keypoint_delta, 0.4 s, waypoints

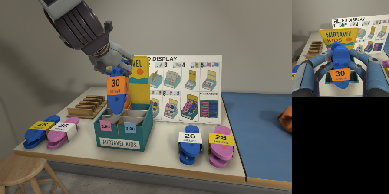R -101 180 654, 16 59 79, 98 3 -22, 38, tips 19 -25 145, 18 30 145, -18 28 146, -18 -26 145. Base. Camera 475, -2 41 91, 100 4 0

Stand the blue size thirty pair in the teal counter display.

R548526477521439528493438534t500505499i500494499m500482495r500515495 B500500500
